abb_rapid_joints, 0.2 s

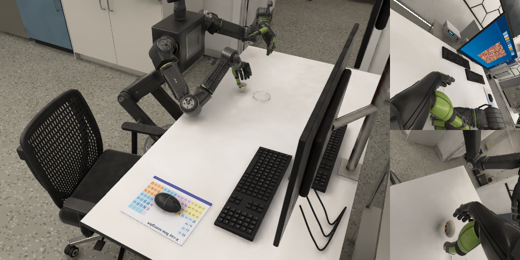R joints 55 29 -43 121 76 -87 -32, 396 -28 60, 32 5 -95, -18 98 0, 65, tips 15 7 124, 22 86 125, 4 87 125, -12 87 122, -27 89 109. L joints 56 40 -25 118 85 -70 97, 444 52 248, -18 -96 -22, -93 9 37, 96, tips 15 12 123, 21 -106 124, 4 -106 125, -13 -107 122, -28 -104 102. Torso joints 291. Camera 925 -1484 994, -37 68 -63, 88 48 0
T_ROB_R: MoveAbsJ [54.8,28.6,-43.0,121.0,75.6,-87.1,-32.1], vmax, fine, tool0;
T_ROB_R: g_MoveTo 64.9;
T_ROB_R: Set_thumb [15.0,6.7,124.3];
T_ROB_R: Set_index [21.6,86.0,125.2];
T_ROB_R: Set_middle [3.9,87.0,125.4];
T_ROB_R: Set_ring [-12.3,87.4,122.0];
T_ROB_R: Set_little [-27.5,89.4,109.1];
T_ROB_L: MoveAbsJ [56.1,40.1,-25.3,118.2,85.5,-69.9,97.5], vmax, fine, tool0;
T_ROB_L: g_MoveTo 96.0;
T_ROB_L: Set_thumb [15.0,12.0,123.1];
T_ROB_L: Set_index [21.1,-105.6,124.2];
T_ROB_L: Set_middle [4.0,-106.2,125.3];
T_ROB_L: Set_ring [-12.6,-106.9,121.5];
T_ROB_L: Set_little [-28.2,-104.4,102.2];
Set_torso [291.2];

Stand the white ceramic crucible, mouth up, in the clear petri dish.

T_ROB_R: MoveAbsJ [54.3,28.7,-43.2,120.9,75.2,-86.8,-32.5], vmax, fine, tool0;
T_ROB_R: g_MoveTo 64.8;
T_ROB_R: Set_thumb [15.1,6.8,124.3];
T_ROB_R: Set_index [21.5,86.2,125.2];
T_ROB_R: Set_middle [3.9,87.1,125.4];
T_ROB_R: Set_ring [-12.2,87.7,122.0];
T_ROB_R: Set_little [-27.4,89.5,109.5];
